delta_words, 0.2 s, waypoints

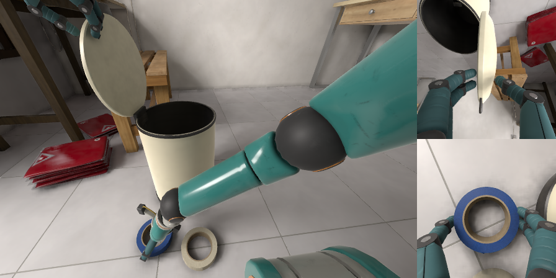R -171 537 242, -41 90 13, 27 -2 96, 104, tips 0 -61 145, 12 59 147, -12 60 147. L -258 -10 391, 11 78 62, -99 7 8, 33, tips 0 24 145, 12 -26 147, -12 -26 146. Camera 560, 0 56 83, 100 0 0

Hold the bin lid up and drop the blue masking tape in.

R right 0 tipaway 0 close 17t500517503i500488503m500487503 L right 1 down 2 away 3 tipaway 0 close 7t500494499i500506499m500505499
